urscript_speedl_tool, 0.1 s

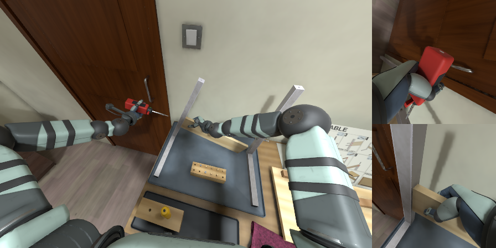R 25 536 478, -75 64 19, 27 4 96, 9, tips 13 25 104, 18 47 105, 4 48 104, -10 49 101. L -227 409 520, 44 -28 85, 27 -86 -43, 8, tips 18 -28 100, 18 -51 104, 4 -45 101, -10 -53 101. Base. Head 6 48. Camera 700, 0 74 67, 100 0 0

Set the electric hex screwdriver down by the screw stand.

speedl(in_tool([0.000, 0.000, 0.000, 0.00, 0.00, 0.00]), a=5) # right
rq_move(255) # right
set_thumb([0.000, 0.000, 0.000]) # right
set_index([0.000, 0.000, 0.000]) # right
set_middle([0.000, 0.000, 0.000]) # right
set_ring([0.000, 0.000, 0.000]) # right
speedl(in_tool([0.000, 0.000, 0.000, 0.00, 0.00, 0.00]), a=5) # left
rq_move(255) # left
set_thumb([0.000, 0.000, 0.000]) # left
set_index([0.000, 0.000, 0.000]) # left
set_middle([0.000, 0.000, 0.000]) # left
set_ring([0.000, 0.000, 0.000]) # left
set_base([0.000, 0.000, 0.00])
set_head([0.00, 0.00])
